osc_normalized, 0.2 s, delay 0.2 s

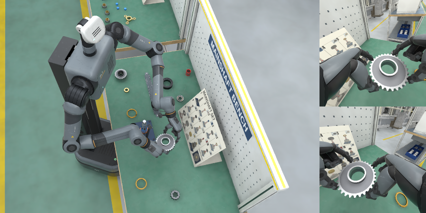R 519 -200 210, 19 44 -88, 88 -48 -5, 50, tips 8 2 123, 28 93 125, 6 45 63, -14 42 57. L 553 -109 209, -15 -45 -88, -97 23 6, 48, tips 7 -4 123, 28 -92 125, 6 -45 64, -13 -42 57. Base. Camera 612 -867 1922, -9 48 -87, 95 30 6

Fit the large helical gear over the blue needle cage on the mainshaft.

[-0.001, -0.002, 0.001, 0.000, 0.000, 0.000, 0.25, 0.000, 0.000, 0.000, 0.000, 0.000, 0.000, 0.000, 0.000, 0.000, 0.000, 0.000, 0.000, 0.000, 0.000, 0.000, 0.000, 0.000, 0.000, 0.31, 0.000, 0.000, 0.000, 0.000, 0.000, 0.000, 0.000, 0.000, 0.000, 0.000, 0.000, 0.000, 0.000, 0.000, 0.000]
